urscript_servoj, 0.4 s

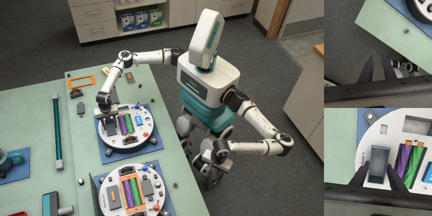R joints 94 35 -99 70 -84 84 -32, 571 -250 101, 0 1 -100, -92 40 0, 55. L joints 113 78 -97 110 100 -103 52, 381 399 208, 0 0 -100, 32 -95 0, 25. Torso joints 364. Base. Camera 948 705 1440, -41 -50 -77, -77 64 -1
servoj([1.6463, 0.6171, -1.7366, 1.2285, -1.4665, 1.4733, -0.5607]) # right
rq_move(145) # right
servoj([1.9698, 1.3682, -1.6965, 1.9284, 1.7418, -1.7918, 0.9044]) # left
rq_move(205) # left
set_torso([0.364])
set_base([0.000, 0.000, 0.0000])

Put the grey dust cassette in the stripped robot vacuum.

servoj([1.6192, 0.6066, -1.7439, 1.2100, -1.4751, 1.4506, -0.5693]) # right
rq_move(157) # right
servoj([1.9679, 1.3591, -1.6978, 1.9193, 1.7422, -1.7914, 0.9039]) # left
